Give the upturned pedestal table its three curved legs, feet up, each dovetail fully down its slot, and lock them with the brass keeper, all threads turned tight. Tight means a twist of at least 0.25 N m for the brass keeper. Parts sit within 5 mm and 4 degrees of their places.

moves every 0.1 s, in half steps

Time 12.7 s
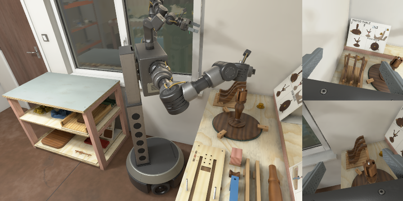C532 R607610490537534587592503460110e516608424 L580584619590536476470510405110e507543694

hold
R500494500 L500496500
R500484500e500486500 L500486500e500486500
R500478500e498476499 L500478500e500476500
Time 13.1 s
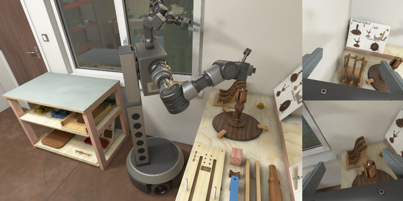C532 R607607490537534587592503460110e516607424 L581582619590536476470510405110e507542694

R499482502e498476499 L499480502e501476498
Le500490500
R500498500
hold
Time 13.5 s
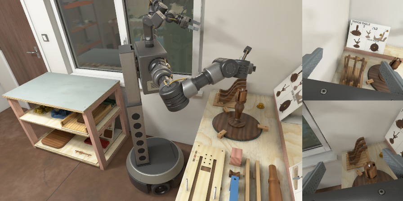C532 R607606490537534587592503460110e516604424 L580580620590536476470510405110e507539694

hold
hold
L498500499 B499500498
B495500490
B489500476
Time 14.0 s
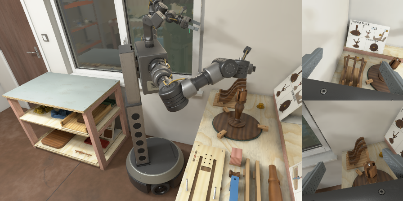C532 R605606489538534586591503459110e513604423 L580580618590536475469510405110e507539693

R495498497 B483501462
R491498495 L493496496 B477501450
R491498495 B472501441
L495498497 B468502433
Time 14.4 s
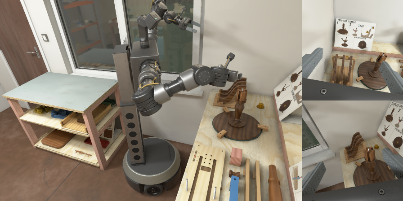C532 R582606471549534580585503447110e482604419 L576580602585536463457510410110e514539687

R497498501 B465502426
B464502424
B465502426
B467502428
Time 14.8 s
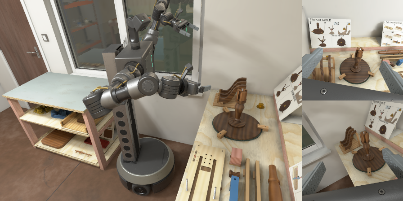C532 R540606449566533567571503429110e431604421 L563580579575536445438510422110e522539675

B469502434
B474502445
B479501456
R506500501 L505502503 B484501469
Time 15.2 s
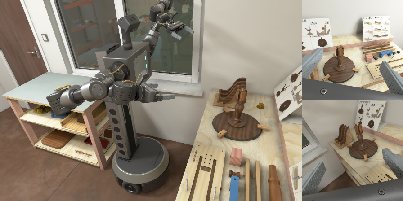C532 R505606439577533555557503418110e393604431 L550580563564536432425510434110e527539665

B491501482
R508502502 B497500492
R508502502 L506502501 B500500493
B500500485
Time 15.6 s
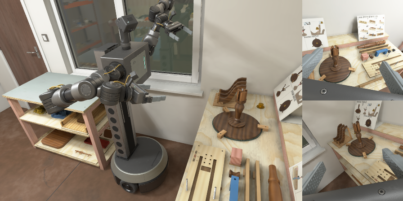C532 R498606438579534552554503416110e385604433 L548580561562536430423510437110e528539663

B500500474
R492498498 B500500464
L495498497 B500500456
B500500448
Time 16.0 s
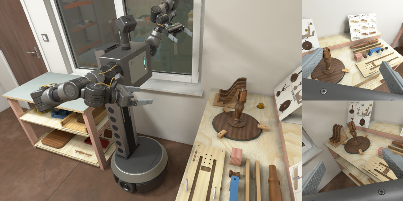C532 R483606433583534544545503411110e370604440 L544580550554536424417510445110e535539654

B500500441
R500500500 B500500435
R497498501 B500501429
L497498501 B500501424
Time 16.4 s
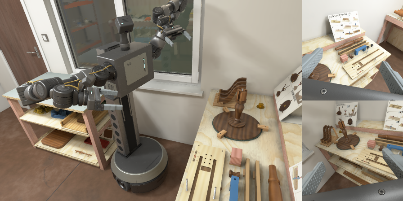C532 R453606427590534527527503404110e344604456 L537580530539536415408510462110e547539634

B500501421
B500501420
L500500500 B500501420
B501501419
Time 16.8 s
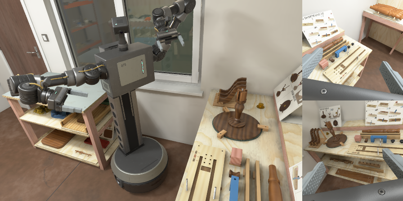C532 R416606429594534505504503400110e316604482 L521580508517536408402510485110e556539607

R499500502 B501501419
B500501423
B500501425
B500501431
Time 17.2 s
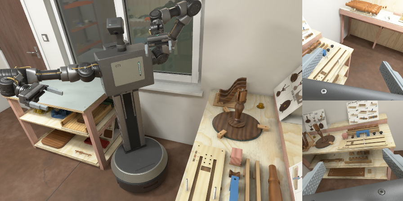C532 R384606437593534485483503402110e296604514 L503580493498536407401510506110e558539579

B500501436
B500501443
R503500499 B501501452
B501501459
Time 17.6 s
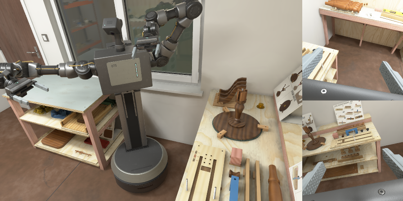C532 R358606450589534468465503406110e286604540 L485580483481536409403510524110e555539558

L503500499 B500501468
R503500499 B500501477
R504498500 L504500502 B501501487
L504500502
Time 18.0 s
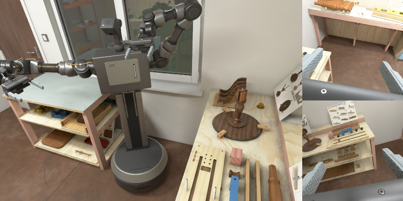C532 R346606458585533460457503410110e283604551 L476580479473536411406510533110e554539549

R504500497
hold
hold
hold
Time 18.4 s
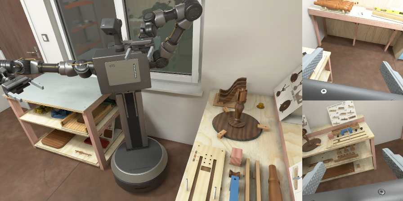C532 R346606457585534460456503410110e283604551 L477580479472536411406510533110e554539549

L509502487 B500500500
L523506469500502500500
L539510453499504502500
L553512440496504503500
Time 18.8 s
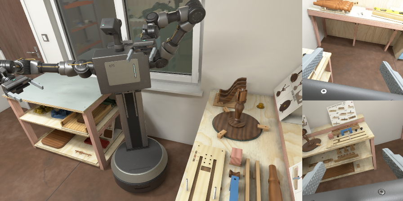C532 R346606458585534460456503410110e283604551 L480581473471536411407510535110e560545545

L566514433495504504500
L573518432494504503500e581590480
L581520434491502504500e581594493
L587522440490500506500e578600503
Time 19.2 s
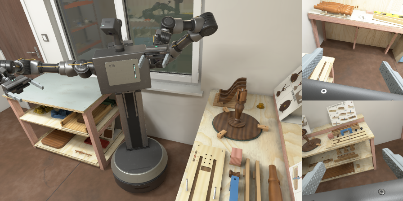C532 R346606457585534460456503410110e283604551 L496585459468531411407509536110e576563540

L591526449487498507500e574602515
L595530458486496506500e567602527
L598532469485494508500e562602540
L599532481485494508495e554600552
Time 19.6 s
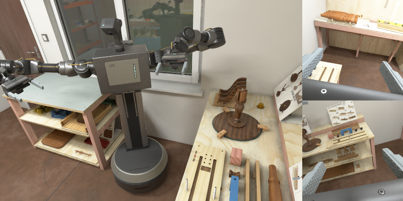C532 R346606457585534460456503410110e283604551 L516591450469521407406508533110e590584546

L602534491482490508500e549600565
L602536500480488507490e540592574
L601538511480486507500
L598540521481486506495
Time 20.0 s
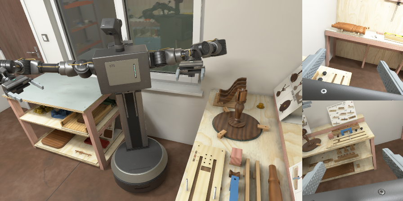C532 R346606457585534460456503410110e283604551 L538599449476507403403507524100e599604561

L596542529481484506500
L595540535481482506495
L593540543482482504500
L587542549483482502494
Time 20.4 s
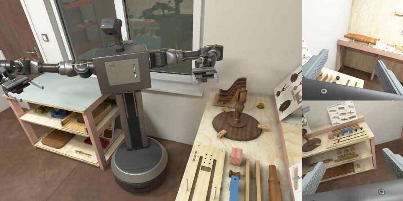C532 R346606457585534460457503410110e283604551 L556606456487495401401506512090e601617580

L584542554483480502500
L584542559485480503495e486528577
L580542561486480501500e485528567
L578544567488478501495e482524567
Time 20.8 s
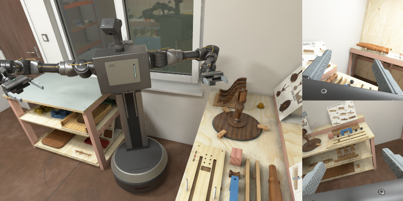C532 R346606457585534460457503410110e283604551 L576617469504483402400505496079e598624596

L574544569490478501500e480520562
L572544573493476501495e478520563
L568544575493476501500e476520562
L563546577496476500495e473520558
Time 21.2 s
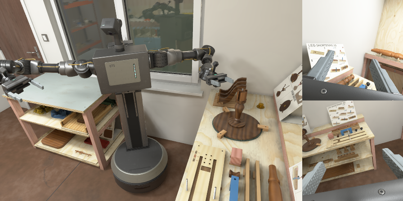C532 R346606458585534460456503410110e283604551 L591626485520477405402504478069e593628610

L561548581499476502500e469518563
L560548582504476502495e462518566
L555548584505476503500
L551548587509474505495
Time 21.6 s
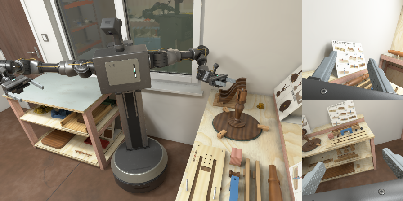C532 R346606458585534460457503410110e283604551 L604637503537479409408503462059e585631624

L546552591512474507500
L543554593515474510495
L538552593517472511500
L537554595519472515497
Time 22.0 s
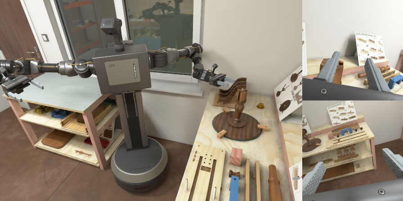C532 R346606458585534460456503410110e283604551 L612647520553489416415502447049e575629637

L532556597522472519500
L527558598524472522500
L521560600525472525500
L517558600526472528500
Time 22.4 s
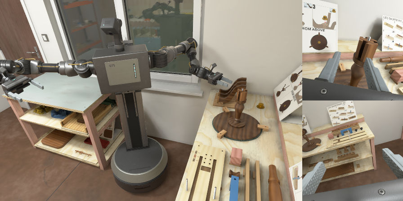C532 R346606458585534460456503410110e283604551 L618660544570514430429501429046e567619647

L513560602526472532500
L507564601527472535500
L502564598526472537500
L496564596525474538500
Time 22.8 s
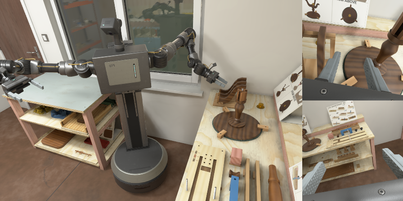C532 R346606458585534460456503410110e283604551 L620674566575544451445500416046e565598646

L494560583521478536500
L492556573520480535500
L490550556514484528500
L491544543511488522500
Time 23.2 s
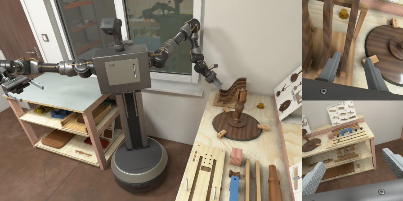C532 R346606457585534460456503410110e283604551 L619684580568566467457500410046e570582634

L494538528508492515500
L497528514504496509500
L497516505
L497506501
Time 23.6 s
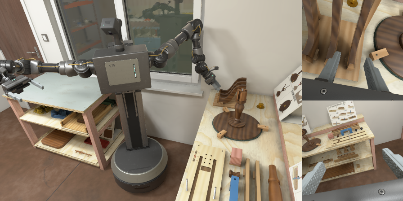C532 R346606457585534460456503410110e283604551 L617692585563573473461500408046e573582631

hold
hold
L510510494
L523524487499500497500
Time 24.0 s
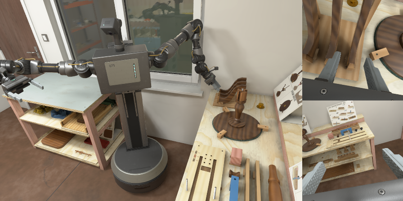C532 R346606458585534460456503410110e283604551 L618693585563573474461500408046e574583630

L533536481
L539540478499500497500
L541542479
L542544477499500497500
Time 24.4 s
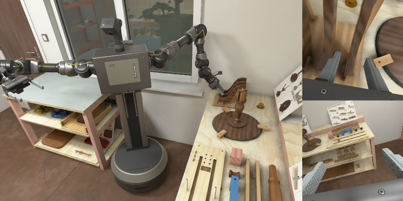C532 R346606458585534460457503410110e283604551 L626701581564572473461500408046e581591626

L541544479
L541542479
L534536484e521536477
L525530486
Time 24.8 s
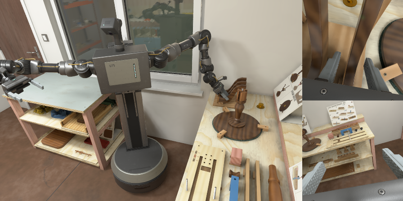C532 R346606457585534460456503410110e283604551 L634710577565571473461500408046e587600620

L518520492
L512514495
hold
hold
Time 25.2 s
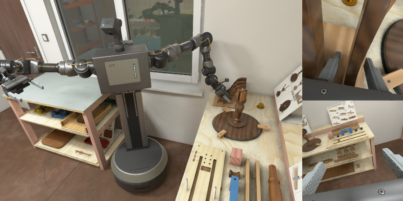C532 R346606457585534460456503410110e283604551 L637713575565571473461500408046e589603618

hold
L500500500500500500460
L500500500500500500460
L500500500500500500460
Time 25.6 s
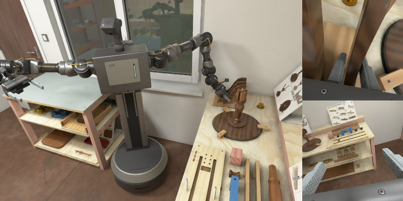C532 R346606457585534460456503410110e283604551 L637713575565571473461500408019e589603618

hold
hold
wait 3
L500474500
L500446500498502499500
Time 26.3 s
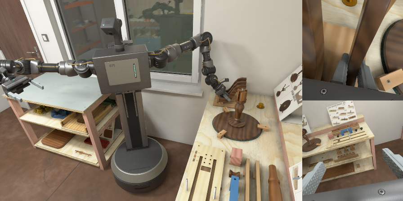C532 R347606457585534460456503410110e283604551 L637711575565571473461500408017e588602618

L497420496498508499500
L495404488501514498500
L493404480501524498500e457432529
L490418472498532499500
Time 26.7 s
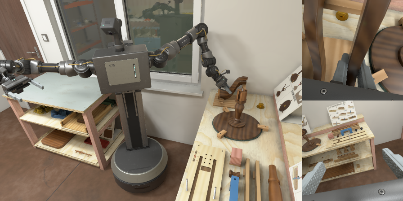C532 R346606458585534460456503410110e283604551 L636695574563571468455501411017e580587624

L491432470498536499500
L489442469498536499500
L488448468498536499500
L488452468498536499500
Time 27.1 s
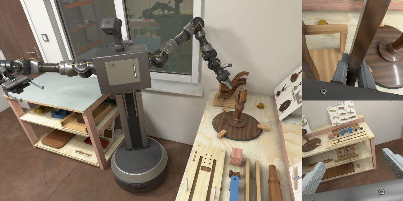C532 R347606458585534460456503410110e283604551 L634680566552570451431500428017e574578627

L487456470498536499500
L487460470498536499500
L485460469498536499500
L486462467499536502500
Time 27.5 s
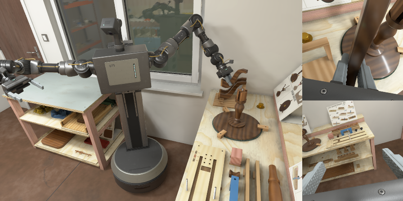C532 R346606458585534460456503410110e283604551 L631671560537569438414501449017e572574626

L484462466499536502500
L482462465500536500500
L481462463500536500500
L481460460500536500500
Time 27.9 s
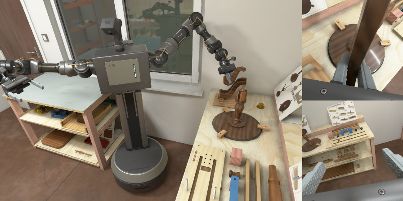C532 R346606457585534460456503410110e283604551 L627663552519570431404500473017e572570622

L477456454500536500500
L474452447502536501500
L471448436504534500500
L468446428504534500500
